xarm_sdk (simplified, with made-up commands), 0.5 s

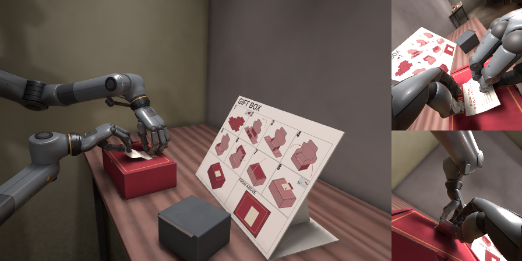R 553 -26 120, 78 2 -63, 63 -7 78, 0, tips 17 40 123, 24 52 125, 6 54 124, -13 48 120. L 635 -23 97, 1 2 -100, -38 92 2, 19, tips 17 -28 124, 25 -63 124, 6 -65 124, -14 -66 121. Base. Camera 336 -851 429, 47 83 -29, 87 -49 2
right.set_servo_cartesian([553.1, -26.1, 119.5, 128.9, -4.0, 88.2])
right.set_gripper_position(0)
right.move_thumb(16.5, 40.3, 123.1)
right.move_index(23.9, 52.1, 124.7)
right.move_middle(5.6, 54.5, 124.0)
right.move_ring(-12.7, 48.3, 119.9)
left.set_servo_cartesian([635.0, -22.7, 96.5, 179.0, 1.1, -157.6])
left.set_gripper_position(170)
left.move_thumb(16.9, -28.1, 124.0)
left.move_index(24.9, -62.7, 124.3)
left.move_middle(5.6, -65.0, 124.4)
left.move_ring(-14.3, -65.6, 120.8)
base.move(0.0, 0.0, 0.0)

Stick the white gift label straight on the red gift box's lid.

right.set_servo_cartesian([553.9, -26.2, 119.2, 129.0, -4.0, 88.2])
right.set_gripper_position(61)
right.move_thumb(16.3, 32.3, 123.3)
right.move_index(24.5, 60.2, 124.8)
right.move_middle(5.6, 62.2, 124.0)
right.move_ring(-13.3, 57.5, 119.8)
left.set_servo_cartesian([634.8, -20.4, 87.5, 178.1, 1.0, -157.6])
left.set_gripper_position(211)
left.move_thumb(16.9, -28.3, 123.0)
left.move_index(26.0, -70.2, 125.7)
left.move_middle(5.6, -67.1, 125.4)
left.move_ring(-14.4, -65.9, 120.8)
